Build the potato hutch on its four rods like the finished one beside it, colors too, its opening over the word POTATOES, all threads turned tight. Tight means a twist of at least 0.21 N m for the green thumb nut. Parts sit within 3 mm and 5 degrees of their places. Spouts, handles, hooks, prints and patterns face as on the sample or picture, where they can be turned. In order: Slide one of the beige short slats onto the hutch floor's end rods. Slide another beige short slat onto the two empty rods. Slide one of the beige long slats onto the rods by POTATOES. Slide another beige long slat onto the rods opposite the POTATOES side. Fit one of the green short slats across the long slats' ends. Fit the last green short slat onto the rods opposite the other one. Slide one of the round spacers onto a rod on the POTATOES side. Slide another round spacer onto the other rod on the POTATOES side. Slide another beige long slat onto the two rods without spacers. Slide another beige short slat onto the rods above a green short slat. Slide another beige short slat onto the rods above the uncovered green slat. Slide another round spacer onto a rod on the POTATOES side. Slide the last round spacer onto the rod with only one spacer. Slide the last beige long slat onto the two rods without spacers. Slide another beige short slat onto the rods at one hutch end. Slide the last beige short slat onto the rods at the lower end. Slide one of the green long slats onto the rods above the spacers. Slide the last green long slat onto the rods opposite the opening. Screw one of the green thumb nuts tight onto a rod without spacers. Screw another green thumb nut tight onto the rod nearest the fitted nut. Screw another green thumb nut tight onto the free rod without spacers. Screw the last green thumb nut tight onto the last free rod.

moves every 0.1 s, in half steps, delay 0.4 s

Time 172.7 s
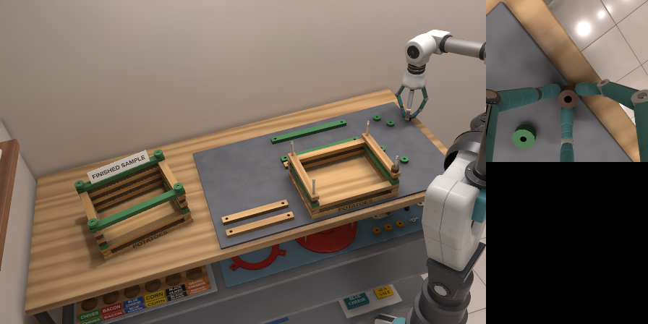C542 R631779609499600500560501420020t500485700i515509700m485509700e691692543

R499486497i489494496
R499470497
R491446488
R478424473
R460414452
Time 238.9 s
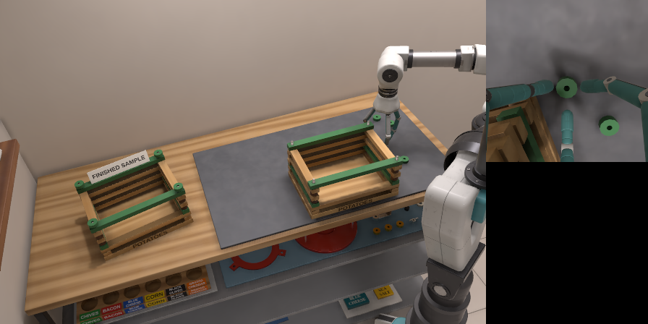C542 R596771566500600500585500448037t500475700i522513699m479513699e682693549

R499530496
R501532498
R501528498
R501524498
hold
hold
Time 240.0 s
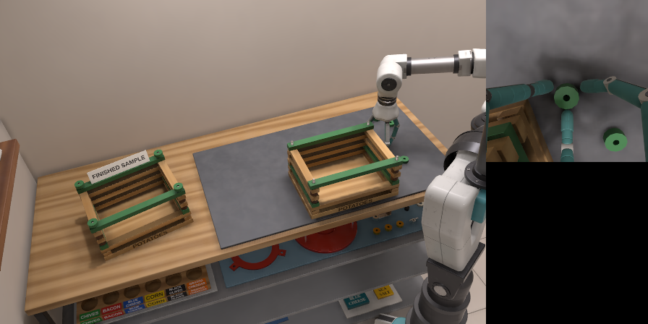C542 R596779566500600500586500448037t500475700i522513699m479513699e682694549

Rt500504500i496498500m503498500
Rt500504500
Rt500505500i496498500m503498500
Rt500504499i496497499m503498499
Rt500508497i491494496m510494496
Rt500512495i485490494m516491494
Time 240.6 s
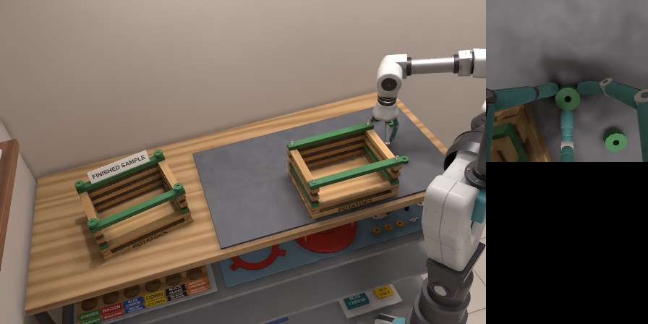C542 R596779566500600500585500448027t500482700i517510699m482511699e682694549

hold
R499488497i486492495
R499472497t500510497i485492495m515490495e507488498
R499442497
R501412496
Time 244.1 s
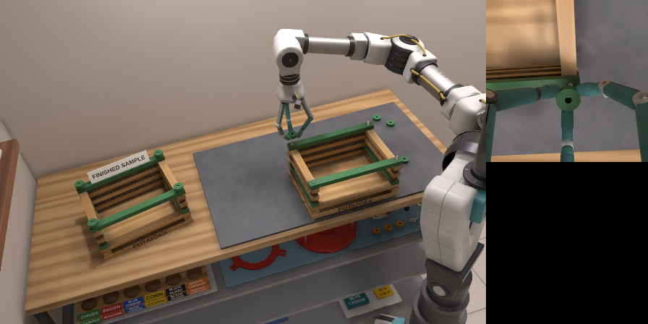C542 R516736543501600500405501530023t500484699i515510699m483510699e602681557

R502504494501500503500
R503510491501500504500
R505514491
R504512495
R501512496
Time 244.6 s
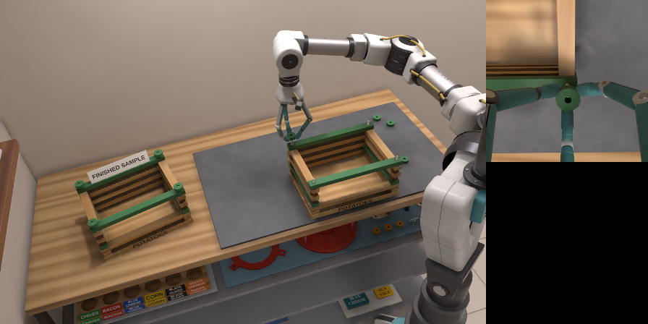C542 R515736543500600500404500527023t500484699i515510699m483510699e601681557

R499512496
hold
hold
R501500496
hold
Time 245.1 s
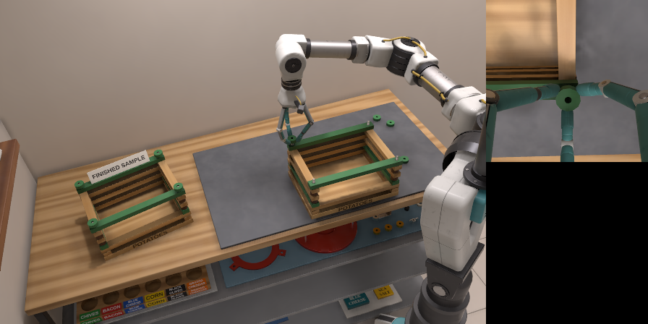C542 R516739542498600500404498527023t500484699i515510699m483510699e603683557

Rt499505498i490496497m512495496
hold
R499498496501500498500t499509497i485493494m518491493
R499500497499500496500t499511496i483492493m520490492
R499502497499524496500m520489492
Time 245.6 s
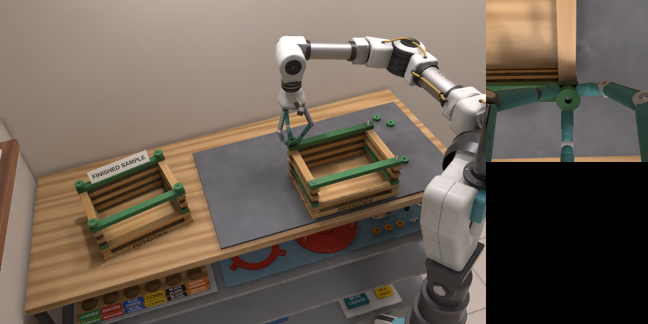C542 R516741542498600500404498527024t500484699i515510699m483511699e603684557

R497502497499568497500t499511497i483492494
R498500495501608498500i481492493m521489492
R498500495500630500500t499514496i478491492m523487491
R497500497500638500500t499516494i476489490m526486489
R497500497500640500500t499517494i475489490m527485489
R497500497500642500500t499517494
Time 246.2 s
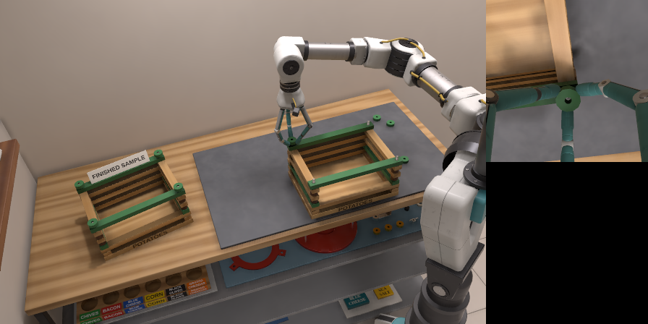C542 R515741542500600500412500547023t500484699i515509698m483510698e602683557

R496500499500642500500t499516495i474489490e500496500
R496500499500642500500
R498500499500642500500
R498500499500640500500
R500500500500640500500
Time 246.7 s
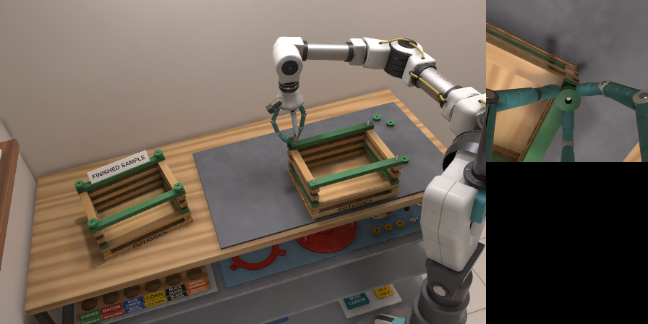C542 R515741542500600500491500600022t500485698i515509698m484511698e601684557

R500500500500640500500
R500500500500642500500
R500500500500642500500
R502500501500642500500t499516495i474490490m526484489
R503500499500640500500
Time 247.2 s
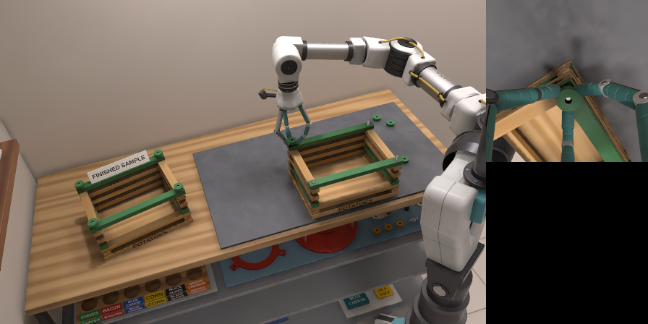C542 R514741542500600500580500560022t500485698i515509698m484511698e601683557

R503500499500640500500
R503500497501642498500e502498501
R503500497501642498500
R503500497501642498500
R503500497502640501500
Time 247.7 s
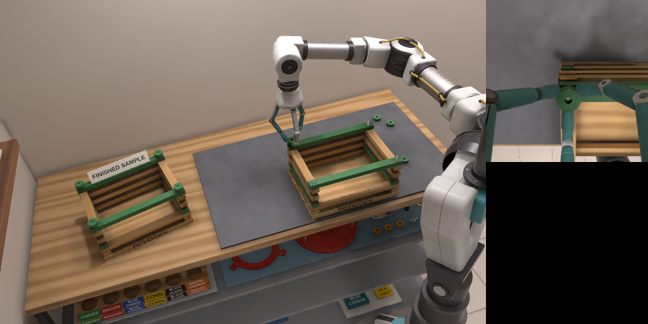C542 R515741543500600500593500464022t500485699i515509698m483510698e601683557

R504500495502640501500
R502500494500640500500
R502500494500642500500e504498501
R502500494500642500500
R502500494500642500500
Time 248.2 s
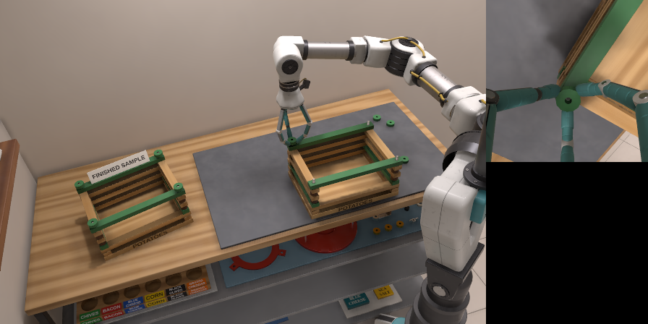C542 R515741543500600500518500402022t500485699i515509698m483510698e602683557

R500500494500642500500t499516494i474491490
R499500496500616500500
R499500496500574500500
hold
hold
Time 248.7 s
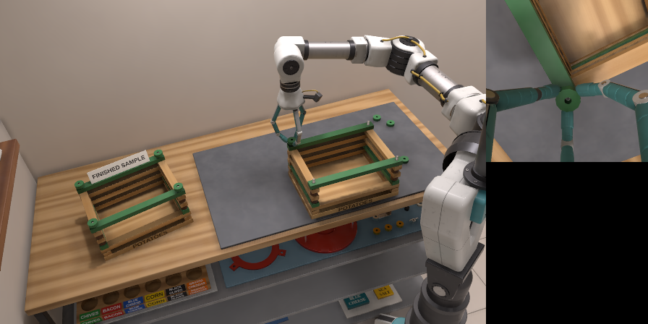C542 R516741543500600500426500433022t500485699i515509698m483510698e602682557

hold
hold
Rt499512496i481493493m520489492
R499498497t500504499i493498498m507496498
R497496497500496500500t500499500i501500500m499500500
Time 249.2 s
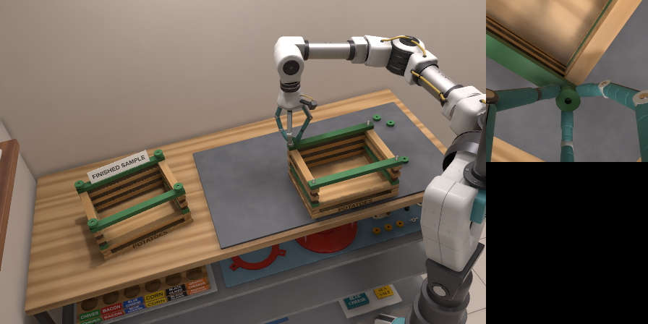C542 R516741542500600500405500470022t500485698i514510698m483510698e602682557

R496496499500494500500t500499500i501501500m499501500
R496496499500492500500t500499500i501501500m499501500
R496496499500484500500t500499500i501502500m498502500
R497496497500446500500t500493500i505503500m495503500
R499496497502406501500t500491500i506503500
R499496497502374501500t500491500m498501501
R501496496500362500500t500497501i503500501
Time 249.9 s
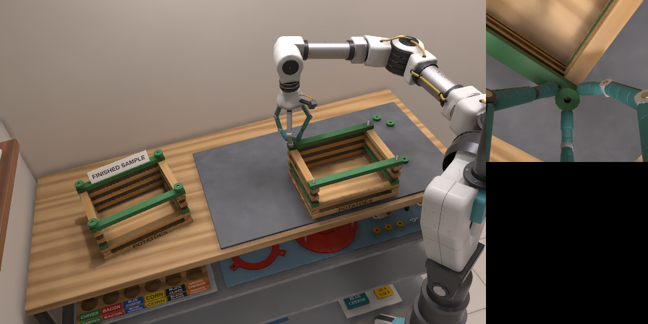C542 R515741542500600500406500467027t500482699i517511699m481511699e602682557

R501498496500358500500
R501498496500356500500t500502500e502498501
R501498498500356500500
R499496497500356500500
R499498497500356500500
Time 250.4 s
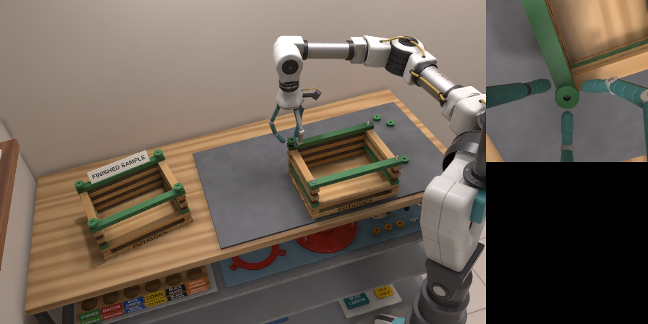C542 R515741542500600500452500412042t500472700i523514699m477513700e601682557

R499498496500356500500
R501498496500356500500
R501498496500358500500
R501498496500358500500
R499498496500356500500
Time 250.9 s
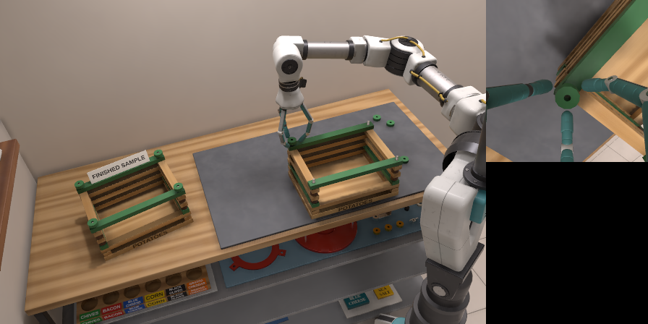C542 R515741543500600500551500414041t500473699i523513700m477513700e601682557

R499498496499356502500
R501498498499356502500
R501498498499356502500
R501498498500356500500
R501498496500356500500
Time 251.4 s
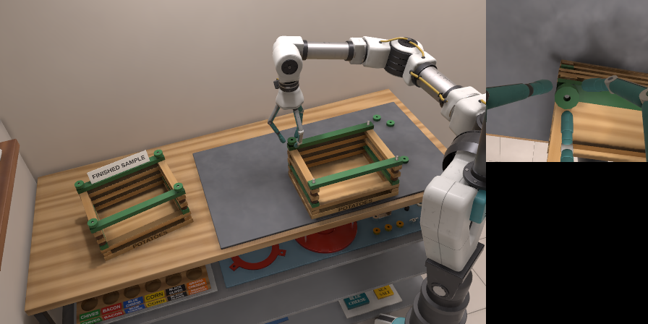C542 R515741542500600500600500500041t500473699i523513700m477513700e601683557

R499498496500356500500e500498500
R501498498500356500500
R501496498500358500500
R499496497500358500500
R499496496500356500500
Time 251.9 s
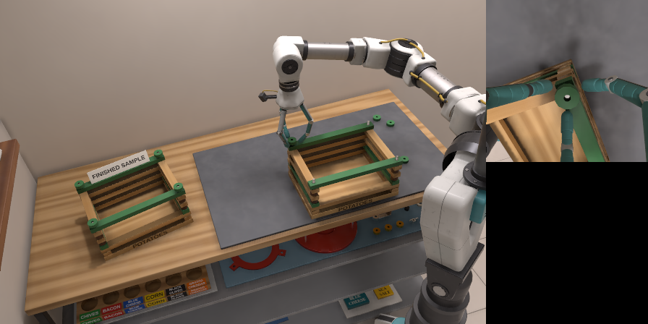C542 R515741542500600499551500586041t500473699i523513700m477513700e601684557

R499498496500356500500
R501498496500356500500
R501498498500356500500
R501498498500364500500
R501498498500402500500
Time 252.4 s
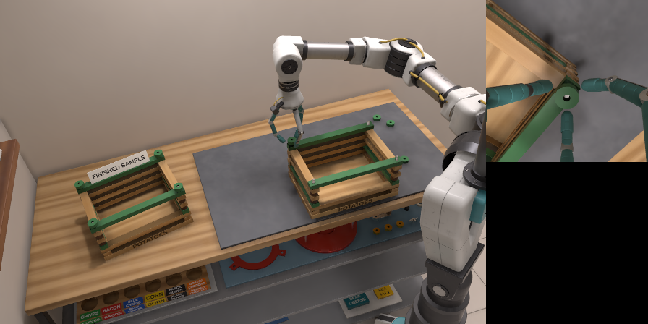C542 R515741542501600500452501588041t500473699i523513700m477513700e601683557

hold
R499498496
hold
hold
hold
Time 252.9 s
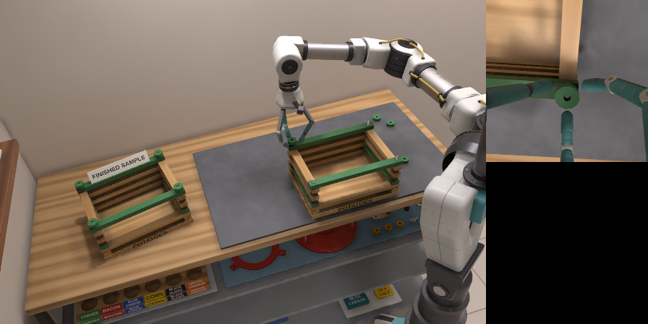C542 R515741543500600500401500516041t500473699i523513700m477513700e601684557

R501498498500502500500t500504500i495498500m505497500
R501498498500504500500
Rt500504500i495497500m505497500
R501496496500506500500t500504500i495497500m505497500
R501496496500506500500t500504500i496497500m505497500
R499496496500514500500t500504500i495497500m501499500
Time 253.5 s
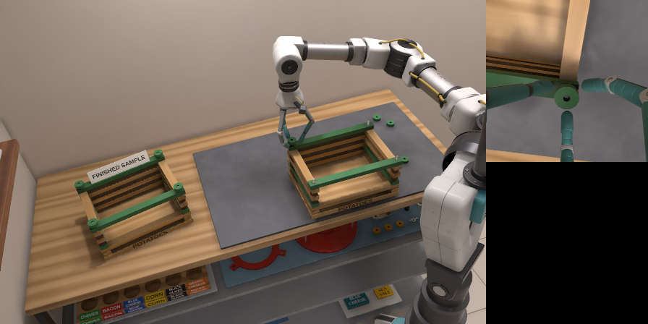C542 R515741542500600500401501512039t500474699i523513700m478513700e601684557

R499498496500546500500t500504500i500500499
R499498496500586500500t500504499i493496497m508495497
R501498496502616501500t500511496i484491494m518489493e504496501
R499498497502630501500t500514495i480489493m521487492
R499498496500634500500i480490493m520488492
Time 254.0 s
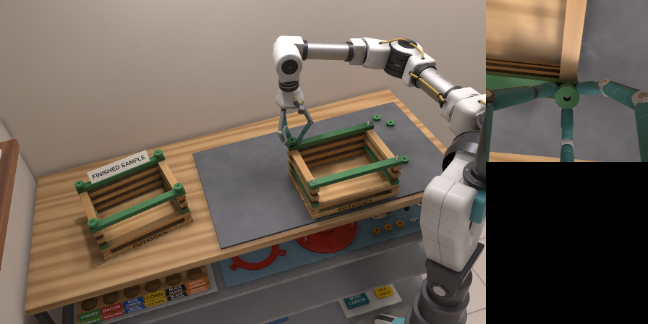C542 R515741543500600500401501517026t500480699i517510700m483510700e601684557

R499496496500634500500
R499496497500634500500m519490493
R499496496500634500500
R499496496500634500500
R499498497500634500500t500514495i479490492m521489492
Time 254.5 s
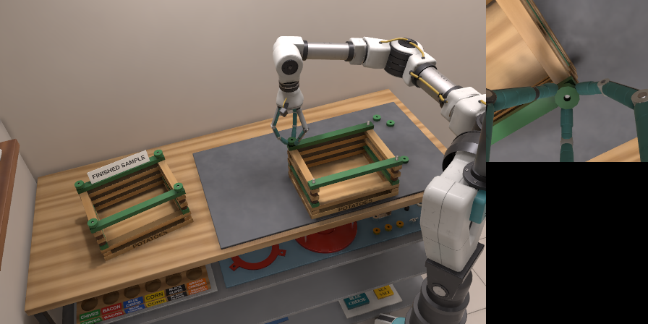C542 R515741543500600500440500580023t500482699i516508699m484509700e601683557

R499498497502634501500t500513496i480490493m519489493
R499498497502636501500e502496501
R501496498502636501500t500515495i478489491m522488491
R501496498500636500500t500517494i475487490m525486489
R501496498500634500500t500515495i478488491m522488491
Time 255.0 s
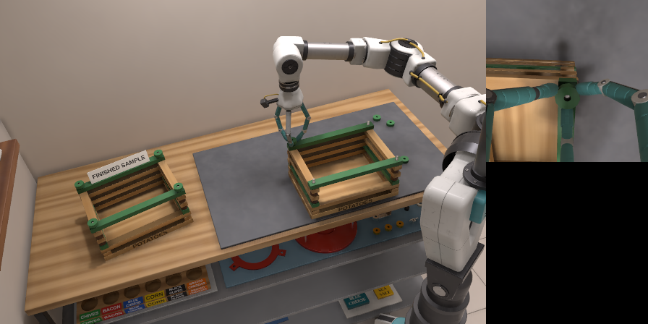C542 R515741542500600499532501595023t500482699i516509699m485509700e601684557

R501496498500634500500t500512496i480490493m520490493
R501496498500634500500
R501498498500634500500
R501498496500634500500
R501498496500634500500
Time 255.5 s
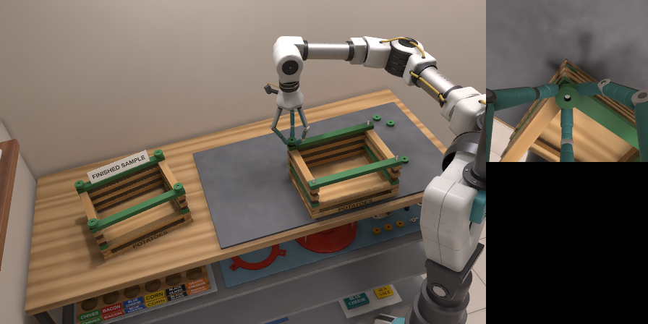C542 R515741542500600500596500527023t500483698i516509699m485509700e601683557

R501496496500634500500e500496500
R501496496500636500500
R501496496501636498500
R501498496501636498500
R501498496500634500500t500514496i478490492m521489492
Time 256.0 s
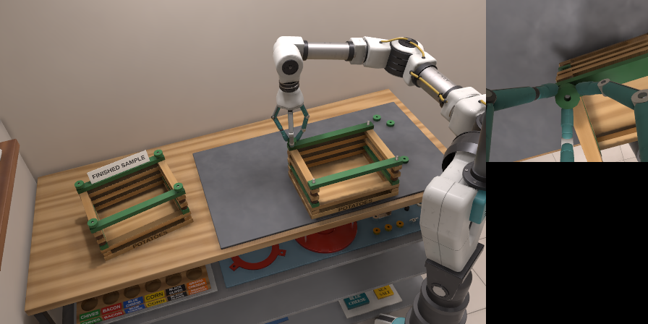C542 R515741542500600500577500436023t500482699i516509699m485509700e602683557

R501496496502634501500t500516495i476489491m523488491
R501496496502634501500t500513496i480491493m519490493
R501496496500634500500t500514496i479490492m521489492e498496499
R499498496500634500500t500512496i480491492m520490492
R499498496500628500500i480491493
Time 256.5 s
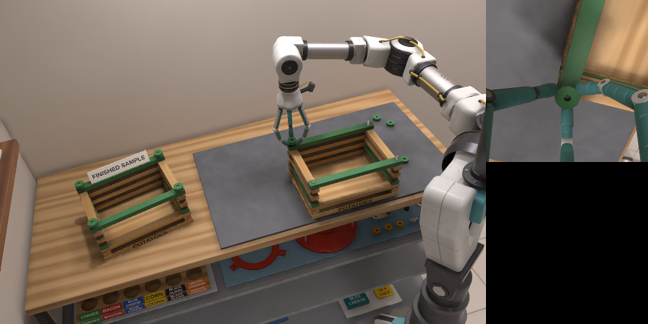C542 R515741543500600500490500400023t500482699i516509699m485509700e602682557

R499496496500592500500
R499496496500550500500
hold
hold
hold
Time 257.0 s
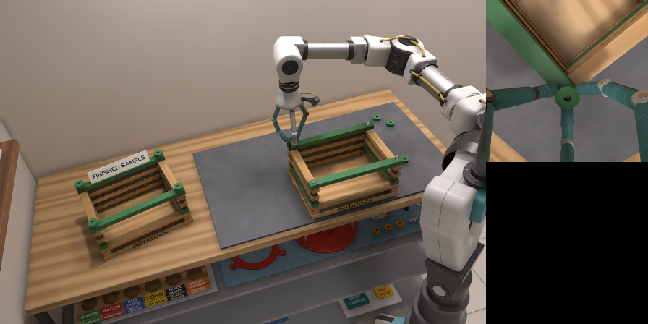C542 R515741543500600500413500451023t500482699i516509699m485509700e602682557

Rt500515495i477490491m522489491
Rt500508498i488495496m511494496
R499496496500498500500t500499500i500500501m500500501
R500496494500494500500i501500500m499501500
R500498494500492500500t500499500i502501500m499501500
R499498496500466500500t500499499m499501499
R499498496500426500500t500498500i503502500m499502500
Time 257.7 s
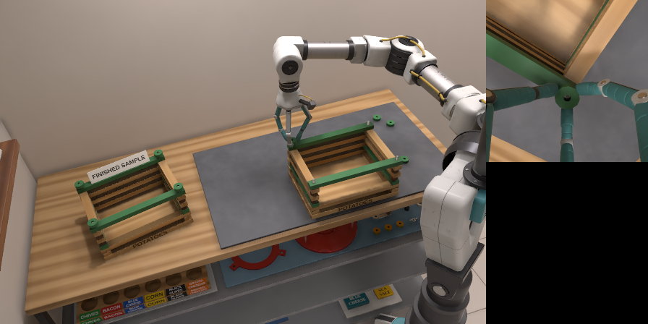C542 R515741543500600500404500471023t500482699i516509699m484509700e602682557

R499498496500388500500t500497500m498502500
R501498496500366500500
R501498498500358500500i502501500m498501500
R501498498502356501500
R501498498502356501500
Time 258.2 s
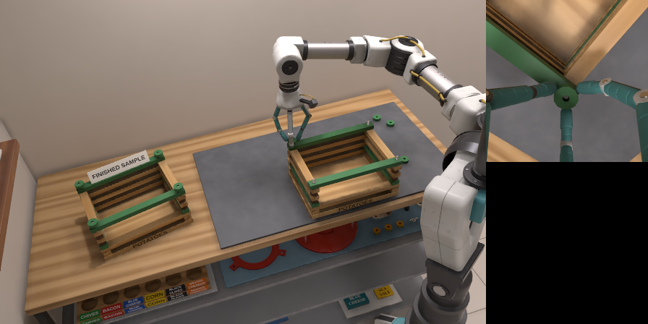C542 R515741542500600500411500454029t500479698i518510700m481510700e601682557

R501498496500356500500t500499501e502498501
R501496496500358500500
R501496498500358500500
R499496497500356500500
R501498498500356500500
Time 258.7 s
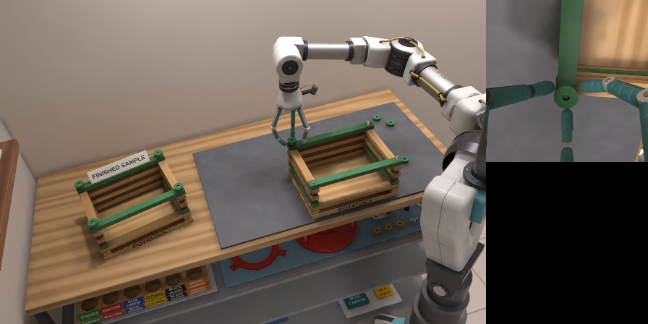C542 R515741542500600500490500400035t500476699i521512700m479512700e601683557

R499498496500356500500
R501498496500356500500
R501498496500356500500
R501498498500356500500
R499498497499356502500
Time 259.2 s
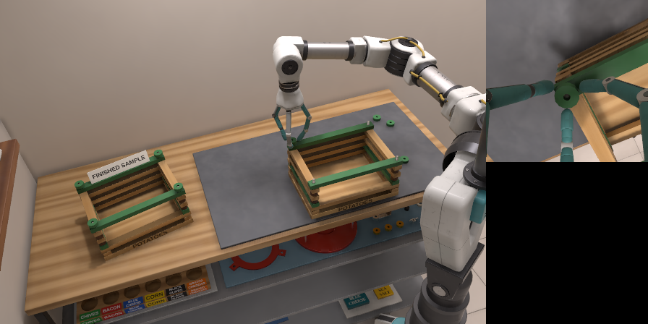C542 R515741542500600500581500441036t500475700i521512700m479512700e601683557

R499498497499356502500
R501498496500356500500
R501498496500356500500
R501498496500356500500
R499498497500356500500e500498500
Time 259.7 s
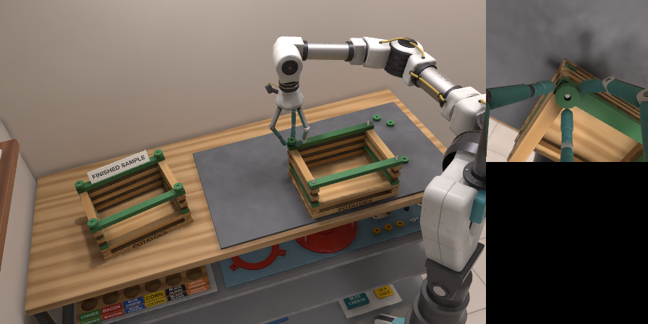C542 R515741542500600500592500539036t500475700i521512700m479512700e601683557

R501498498500356500500
R499496497500356500500
R499496496500356500500
R499496496500356500500
R501498496500356500500
